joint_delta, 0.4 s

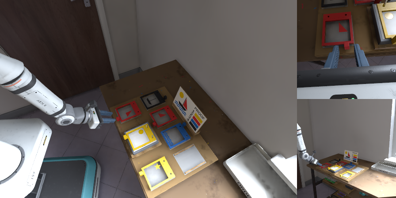R joints -26 26 144 3 -38 -1, 487 204 839, 68 30 -67, 40 -92 0, 33. Torso joints 437. Base. Camera 657 -212 1548, 3 59 -81, 100 -5 0

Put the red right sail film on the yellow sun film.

R501564455497480502500 B500500500
